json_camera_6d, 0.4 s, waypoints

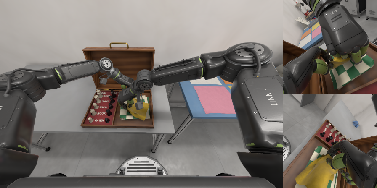R -74 70 535, 9 57 82, -100 1 10, 0, tips 15 41 123, 24 57 125, 6 56 124, -10 43 56, -22 42 51. L -69 6 594, 7 73 68, -100 2 8, 0, tips 17 -44 122, 24 -57 124, 6 -57 124, -10 -43 56, -22 -42 51. Base. Head 0 49. Camera 529, 0 -66 -75
{"right": {"position": [-0.074, 0.070, 0.535], "rotation": [-0.047, 0.820, -0.571, -0.995, 0.011, 0.098], "gripper": 0.000, "thumb": [0.015, 0.041, 0.123], "index": [0.024, 0.057, 0.125], "middle": [0.006, 0.056, 0.124], "ring": [-0.010, 0.043, 0.056], "little": [-0.022, 0.042, 0.051]}, "left": {"position": [-0.069, 0.006, 0.594], "rotation": [-0.050, 0.686, -0.726, -0.996, 0.015, 0.084], "gripper": 0.000, "thumb": [0.017, -0.044, 0.122], "index": [0.024, -0.057, 0.124], "middle": [0.006, -0.057, 0.124], "ring": [-0.010, -0.043, 0.056], "little": [-0.022, -0.042, 0.051]}, "base": [0.000, 0.000, 0.000], "head": [-0.001, 0.851]}

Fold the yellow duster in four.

{"right": {"position": [-0.053, 0.043, 0.511], "rotation": [-0.030, 0.819, -0.573, -0.999, -0.001, 0.050], "gripper": 0.000, "thumb": [0.018, 0.061, 0.114], "index": [0.022, 0.046, 0.121], "middle": [0.006, 0.047, 0.119], "ring": [-0.010, 0.043, 0.055], "little": [-0.021, 0.042, 0.051]}, "left": {"position": [-0.051, -0.022, 0.571], "rotation": [-0.023, 0.688, -0.725, -0.999, 0.006, 0.037], "gripper": 0.000, "thumb": [0.018, -0.061, 0.114], "index": [0.022, -0.047, 0.120], "middle": [0.006, -0.049, 0.120], "ring": [-0.011, -0.042, 0.056], "little": [-0.022, -0.042, 0.051]}, "base": [0.000, 0.000, 0.000], "head": [-0.001, 0.850]}
